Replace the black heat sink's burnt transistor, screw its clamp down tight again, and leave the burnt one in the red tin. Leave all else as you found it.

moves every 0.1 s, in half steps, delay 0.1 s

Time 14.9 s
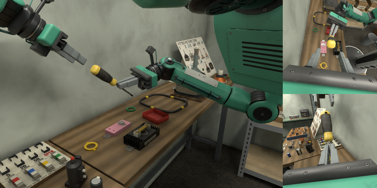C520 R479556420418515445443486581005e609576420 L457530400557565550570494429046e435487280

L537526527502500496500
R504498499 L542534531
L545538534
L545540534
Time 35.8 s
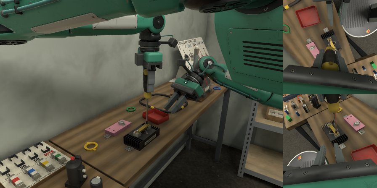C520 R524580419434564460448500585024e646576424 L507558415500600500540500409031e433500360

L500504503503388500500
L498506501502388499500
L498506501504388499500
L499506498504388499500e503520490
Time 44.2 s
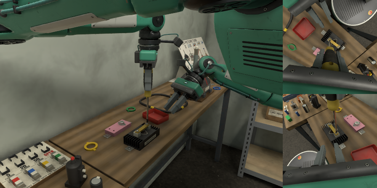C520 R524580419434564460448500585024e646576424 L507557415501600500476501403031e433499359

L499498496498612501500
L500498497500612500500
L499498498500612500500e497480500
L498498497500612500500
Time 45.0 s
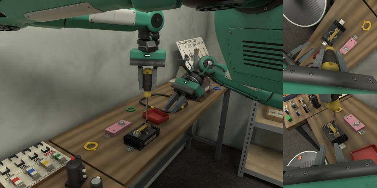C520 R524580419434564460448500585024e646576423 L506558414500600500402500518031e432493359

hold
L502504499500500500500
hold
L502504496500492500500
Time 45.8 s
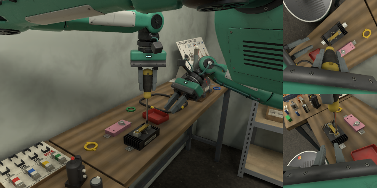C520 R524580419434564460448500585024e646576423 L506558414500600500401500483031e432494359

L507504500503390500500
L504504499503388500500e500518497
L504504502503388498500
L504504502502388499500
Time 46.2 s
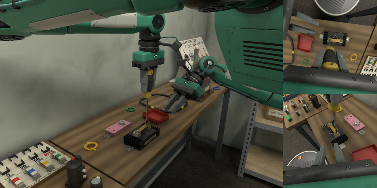C520 R524580419434564460448500585024e646576423 L507558415500600500444500417031e433497359

L504504502503388500500
L504504502504388499500
L501504502504388499500e502520493
L501504502503390498500
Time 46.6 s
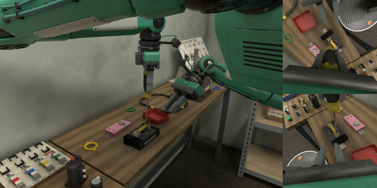C520 R524580419434564460448500585024e646576424 L507558415499600500521500402031e434502359

L500504503503388498500
L501504502503388500500
L501504502503388500500
L498504501504388499500e503520490
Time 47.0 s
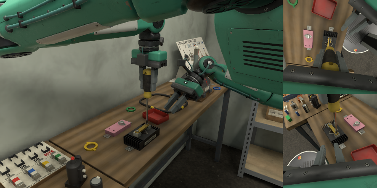C520 R524580419434564460448500585024e646576423 L507558415500600499585500448031e434506358

L498504501504388499500
L498504501503388500500
L500504500503388500500
L499504498503388500500e502522489
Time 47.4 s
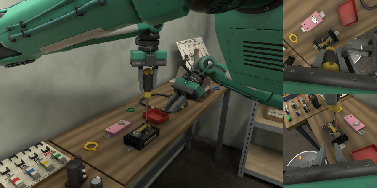C520 R524580419434564460448500585024e646576423 L506558416500600499597500526031e435510357

L498504497503388500500
L499504496503388500500
L499506496503388500500
L500504497503398500500
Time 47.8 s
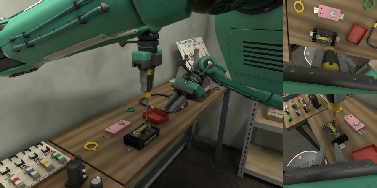C520 R524580419434564460448500585024e646576424 L506558415500600500548500588031e436515356

L500496497500450500500
L502490499500508500500e497490502
L502490499500556500500e494476505
L503494500500584500500
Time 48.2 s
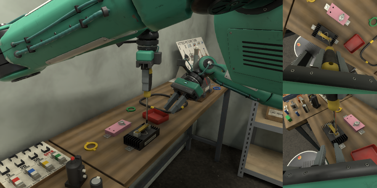C520 R523580419434564460448500585024e646576424 L506557415500600500528500596031e437517355

L503496500500598500500
L503496500500600500500
L503498500497600500500
L504498499497600500500
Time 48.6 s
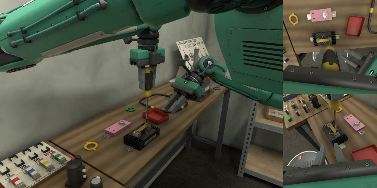C520 R524580419434564460448500585024e646576423 L506556416500600501584499554031e436513356

L506498501500602500500
L504498499500602500500e495476506
L503498498498600501500
L503498498498600501500
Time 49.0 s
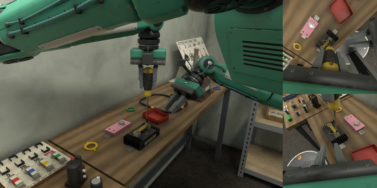C520 R524580419434564460448500585024e646576423 L507556416500600500598500481031e435509357

L503498498500602500500
L503498498499602498500
L503496498499600498500
L502498496500600500500
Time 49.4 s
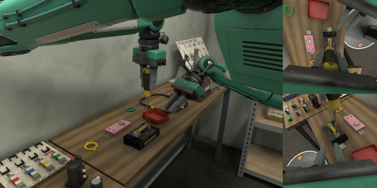C520 R524580419434564460448500585024e646576423 L507556416501600500559500419031e434505358

L504498495498602501500e495480504
L502498496498598501500
L502506496500576500500
L500512497500548500500
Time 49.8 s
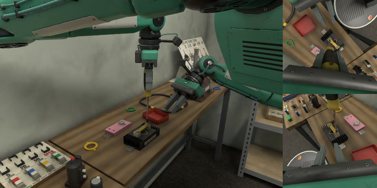C520 R524580419434564460448500585024e646576423 L507557415500600500491500400031e434501359

L500510497500524500500
L502510499500508500500
hold
hold
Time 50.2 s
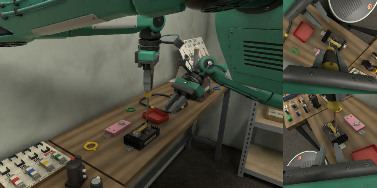C520 R524580419434564460448500585024e646576423 L507557415500600500475500403031e433501359

L500504497
L500496497
L502490499
L502486499
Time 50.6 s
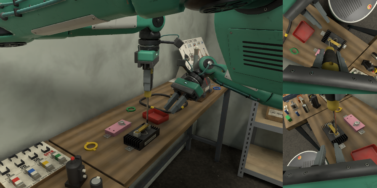C520 R523580419434564460448500585024e646576423 L507557415500600500475500403031e433501359

hold
hold
L502498499
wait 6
L503498498500516500500
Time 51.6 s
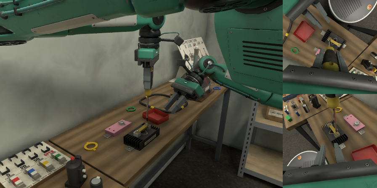C520 R524580419434564460448500585024e646576423 L507555415500600500475500403031e433500359

L503498498500536500500
L500498497500564500500
L500498497500586500500
L500498497498596501500e497482502
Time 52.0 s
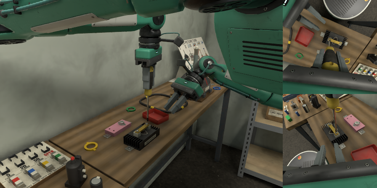C520 R524580419434564460448500585024e646576423 L507555415500600500451500413031e433499359

L499498498498598501500
L499498498500600500500
L499498498499600498500
L499498498500600500500
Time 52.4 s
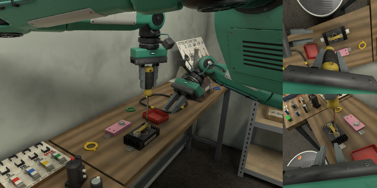C520 R524580419434564460448500585024e646576423 L507556414500600500405500468031e433496359

L499498498500592500500e497482500
L499498498500558500500
hold
hold
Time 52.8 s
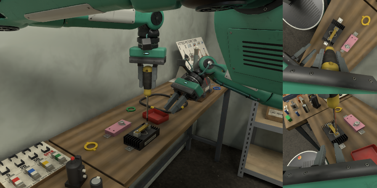C520 R524580419434564460448500585024e646576423 L506555414501600501404500528031e432493359

L503498498498500501500
hold
L502498499
hold
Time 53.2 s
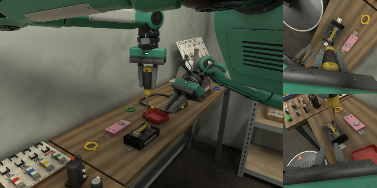C520 R524580419434564460448500585024e646576423 L506555414500600500404500530031e432492359

L502504499
L502510499
L500512500
L500512500501492502500
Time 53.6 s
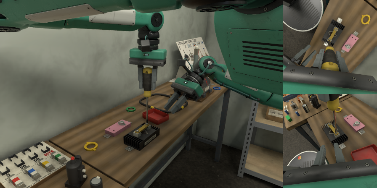C520 R524580419434564460448500585024e646576423 L506557414500600500404500529031e432493359

L502506499503454500500
L503504498503414500500
L503504500502394499500
L503504500502388499500
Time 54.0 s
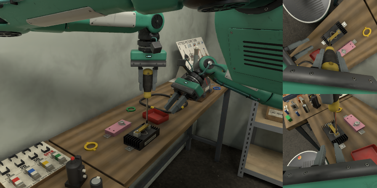C520 R524580419434564460448500585024e646576423 L506558414500600500401500488031e432496359

L504504499503388500500e502516499
L504504499503388500500
L503504500503388500500
L503504500502388499500
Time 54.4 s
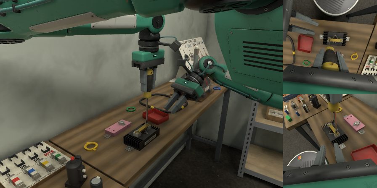C520 R524580419434564460448500585024e646576424 L507558414500600500442500419031e433499359

L503504500502388499500
L503504500503388500500
L503504500503388500500e502518496
L501504502503388500500
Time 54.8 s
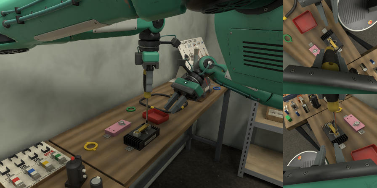C520 R524580419434564460448500585024e646576424 L507558415500600500520500402031e434504358

L500504500502388499500
L500504500502386499500
L500504500503386500500
L502504499503388500500e504520495
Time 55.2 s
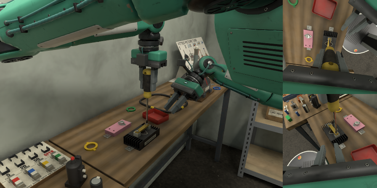C520 R524580419434564460448500585024e646576424 L507558415500600500586500448031e435508357

L502504499502388499500
L500502497502396499500
L500494497502434499500
L500486497
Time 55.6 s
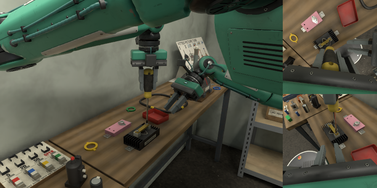C520 R524580419434564460448500585024e646576424 L506558415500600500598500521031e436512357

L497484492500510500500
L492492486498530501500
L484498475498536501500
L478498466500536500500
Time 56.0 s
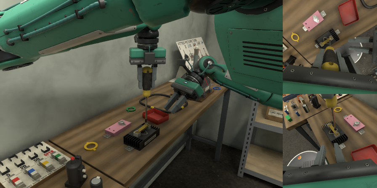C520 R524580419434564460448500585024e646576424 L505556413500600500599500512031e435512355

L476496460500538500500
L476498460499538498500
L480498470499536498500
L489498481498542501500
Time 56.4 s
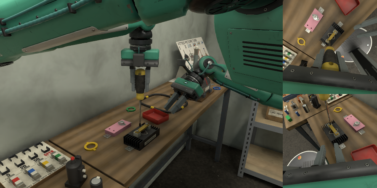C520 R524580419434564460448500585024e646576424 L499556406501600500599499484031e431509345

L497498490498566501500
L502498496498590501500
L502498499500602500500e496480501
L502498499500606500500
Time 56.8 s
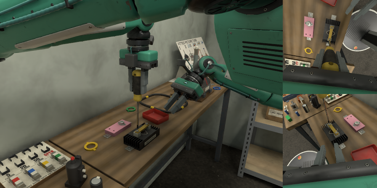C520 R524580419434564460448500585024e646576424 L499556404500600500576500435031e430507342

L502498496500606500500
L503498498500606500500
L502498499498606501500
L500498497498606501500
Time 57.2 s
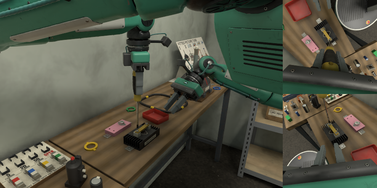C520 R523580419434564460448500585024e646576423 L499556403500600500508500400031e429503342

L500498497499606498500e497482500
L500498497499600498500
L502498499500564500500
hold
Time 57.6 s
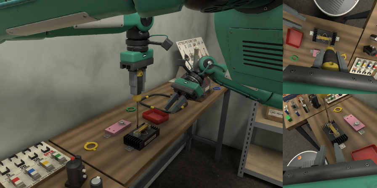C520 R523580419434564460448500585024e646576423 L498556403500600500439500421031e428500342

hold
hold
L502504499498500501500
L502510499
L502514499
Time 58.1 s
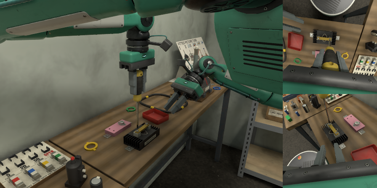C520 R523580419434564460448500585024e646576423 L498556403500600500436500423031e428500343

L502512499500492500500
L502506499501454502500
L503504500501414502500
L503504500501392502500e503518500
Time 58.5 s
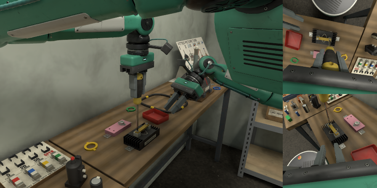C520 R524580419434564460448500585024e646576423 L498558403500600500447500415031e429501343

L503504500503388500500
L502504499503386500500
L500504500503386500500e505518496
L500504500501388502500
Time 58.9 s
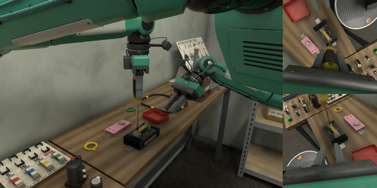C520 R524580419434564460448500585024e646576424 L499558404500600500525500403031e429505342

L500504500501388502500
L500504500501386502500
L499504498501386502500e504520495
L499504498503386500500
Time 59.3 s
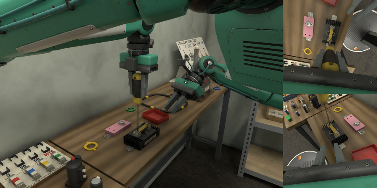C520 R524580419434564460448500585024e646576424 L498558404500600500588500453031e430509342

L500504497503388500500
L500504497501388502500e505518496
L500504497500386500500
L500504497500386500500
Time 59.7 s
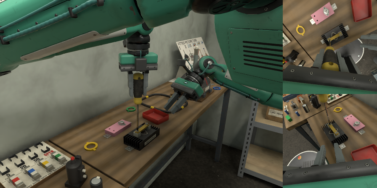C520 R524580419434564460448500585024e646576424 L498558404499600500594500533031e431513341

L500504497501388502500
L501504494503388500500
L501502494502396499500e507518492
L502494496500448500500
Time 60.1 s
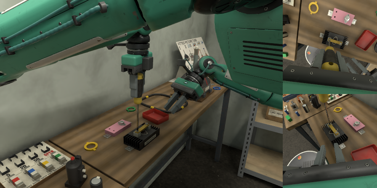C520 R524580419434564460448500585024e646576423 L498558404499600500539500592031e433518340

L502486499497508500500
L503486500497562500500
L503492500499596498500
L504496499499608498500
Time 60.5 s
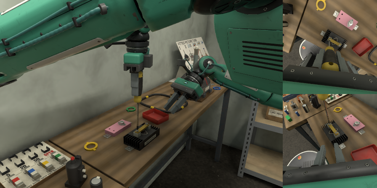C520 R523580419434564460448500585024e646576424 L498557404500600500537501593031e433517340

L503498498499610498500
L502498499500612500500e494476505
L503498500500612500500
L503496500498612501500
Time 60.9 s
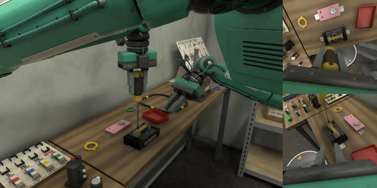C520 R523580419434564460448500585024e646576423 L498557404500600500593500537031e431513341

L503498498497612500500
L503498498497612500500
L503498498499612498500
L502496499500612500500e495478504
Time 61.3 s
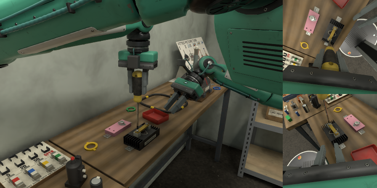C520 R524580419434564460448500585024e646576424 L498557404500600499590500456031e430509342

L502498496500612500500
L503498498498612501500
L503498498497612500500
L502498499499610498500
